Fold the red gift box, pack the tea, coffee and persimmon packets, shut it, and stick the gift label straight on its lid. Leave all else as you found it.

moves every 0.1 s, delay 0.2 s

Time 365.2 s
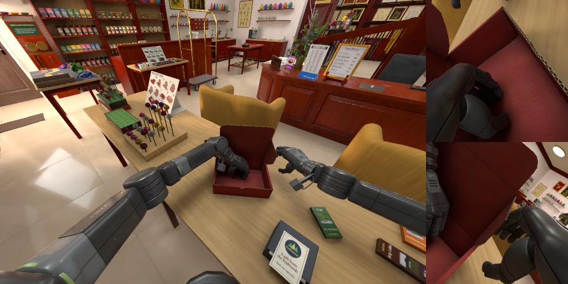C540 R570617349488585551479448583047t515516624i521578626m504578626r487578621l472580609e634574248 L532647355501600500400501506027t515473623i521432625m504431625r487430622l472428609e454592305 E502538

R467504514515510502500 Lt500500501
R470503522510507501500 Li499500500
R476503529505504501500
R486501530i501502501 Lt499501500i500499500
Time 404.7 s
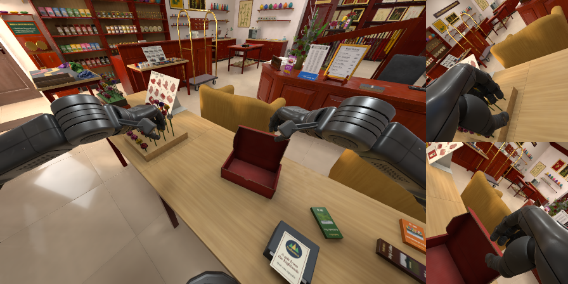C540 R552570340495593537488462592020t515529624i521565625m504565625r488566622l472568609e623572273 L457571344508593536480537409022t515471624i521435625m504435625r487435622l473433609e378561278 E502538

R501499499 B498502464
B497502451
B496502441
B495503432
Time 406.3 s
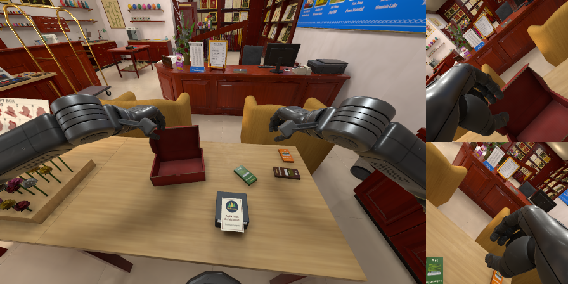C540 R552570340495593537488462592020t515529624i521565625m504565625r488566622l472568609e623572273 L457571344508593536480537409022t515471624i521435625m504435625r487435622l473433609e378561278 E502538

hold
hold
L500499499
hold
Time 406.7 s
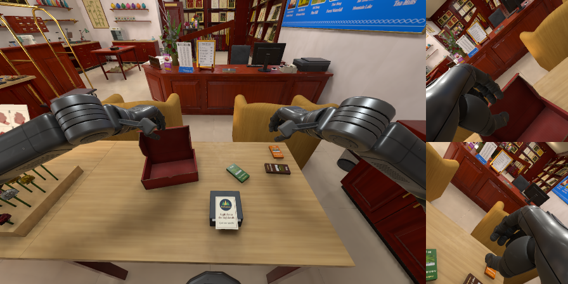C540 R552570340495593537488462592020t515529624i521565625m504565625r488566622l472568609e623572273 L457571344508593536480537409022t515471624i521435625m504435625r487435622l473433609e378561278 E502538

hold
L504499500500501500500t500501500i500499500m500499500r500499500l500499500
L522501505497505502500t500506500i500494500m500493500r500493500l500493500
L542503511495510503500t500512500i500488500m500488500r500490500l500488500
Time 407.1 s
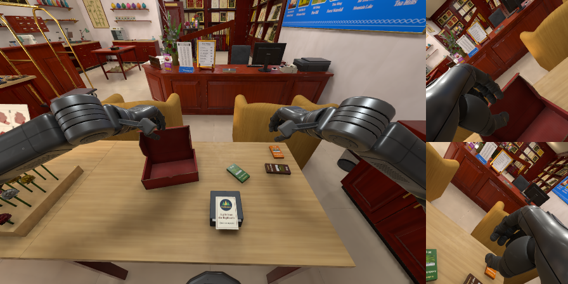C540 R552570340495593537488463592020t515529624i521565625m504565625r488566622l472568609e623572273 L457571344508593536480537409022t515471624i521435625m504435625r487435622l473433609e378561278 E502538

L556505515493513504500t500516500i500484500m500485500r501489500l500487500
L559506515493514504500t500518500i500483500m500484500r500484500l500483500
L559506514493514504500t500518500i500483500m500482500r500481500l500483498e545496538
L557507513494514504500t500518500i500486500m500482500r500479500l500485496e545494533
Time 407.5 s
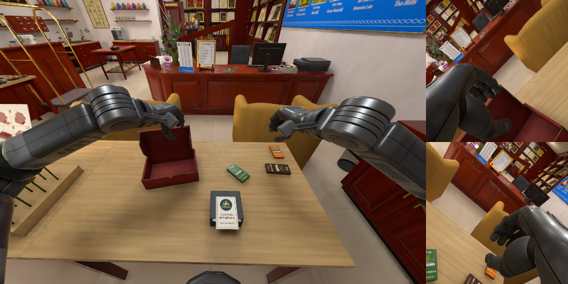C540 R552570340495593537488463592020t515529624i521565625m504565625r488566622l472568609e623572273 L474572348509596528467529410049t515485625i521421625m504421625r488424622l473420609e388562290 E502538

L555511513494513504500t500518499i500483499m500482500r500480499l500487494
L552518513494513504500t500513498i500487499m500487500r500489499l499490495
L549527513495512503500r500493499
L544535512495511503500m500497500r500497500
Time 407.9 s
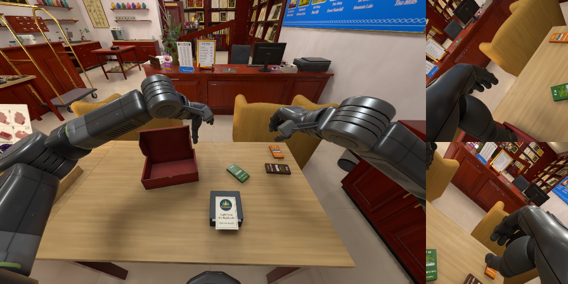C540 R552570340495593537488463592020t515529624i521565625m504565625r488566622l472568609e623571273 L496576353507598517449519416094t515508624i521399625m504399625r487398622l472399604e406560303 E502538

L538542510496509502500
L534546508496508502500
L530549507497508502500e528519505
L529550508497508502500
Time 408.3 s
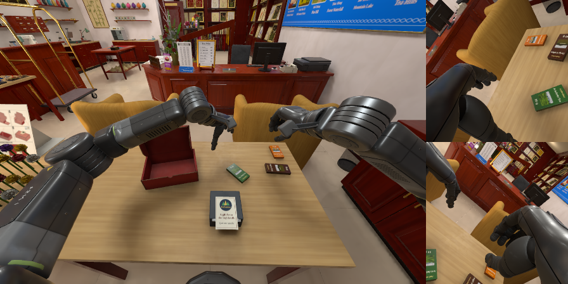C540 R552570340495593537488463592020t515529624i521565625m504565625r488566622l472568609e622571273 L513591357504599509437510423096t515512623i521395624m504394625r487393621l472396602e421565309 E502538

L529551508497507502500
L529549508497507501500
L529550508497507501500
L527547507497507501500
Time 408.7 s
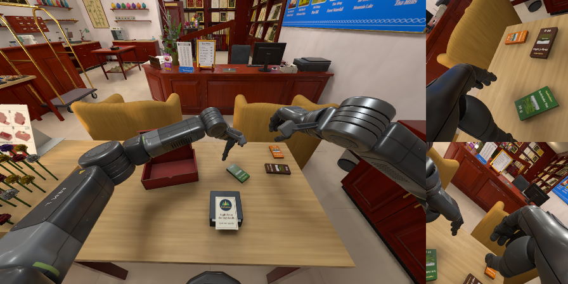C540 R552570340495593537488463592020t515529624i521565625m504565625r488566622l472568609e622571273 L526611360502600504429504430096t515512623i521395624m504394625r487393622l472396602e433572311 E502538

L517531504
L506513501
L499501500501500500500
hold
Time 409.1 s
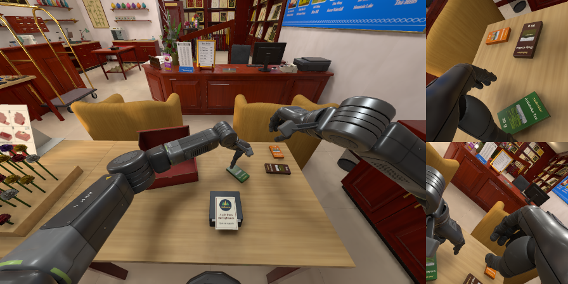C540 R552570340495593537488463592020t515529624i521565625m504565625r488566622l472568609e622571273 L535626362500600500423500436096t515512623i521395624m504394625r487393622l472396602e446580310 E502538

hold
hold
hold
L499517499t500491502i500504501m500504500r500504500l500503502
